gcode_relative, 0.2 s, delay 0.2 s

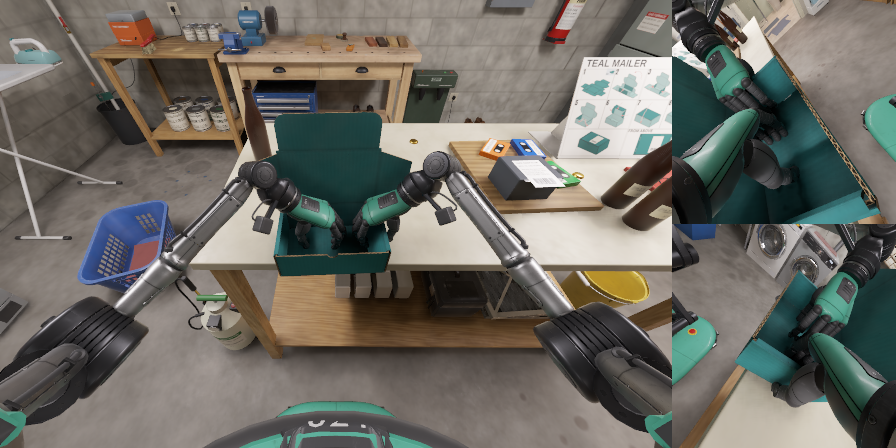R 465 -92 922, -1 0 -100, -3 100 0, 27, tips 15 26 124, 21 68 125, 4 68 125, -12 71 122, -27 65 110. L 460 38 917, 1 0 -100, -5 100 0, 51, tips 15 -14 124, 21 -79 125, 4 -80 125, -12 -80 122, -27 -82 109. Base. Head 0 45. Camera 100 0 1384, 67 0 -74, 0 -100 0

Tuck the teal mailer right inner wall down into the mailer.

T1 G91 G1 X0.2 Y-2.1 Z0.3 A0.0 B0.0 C0.0 S9.4
T1 M100 (thumb) 0.2 2.4 -1.2
T1 M100 (index) -0.7 -2.1 -0.8
T1 M100 (middle) -0.1 -1.1 -0.8
T1 M100 (little) -0.2 -2.1 0.0
T2 G91 G1 X0.0 Y0.0 Z0.0 A0.0 B0.0 C0.0 S51.5
T2 M100 (thumb) -0.2 -1.0 -0.1
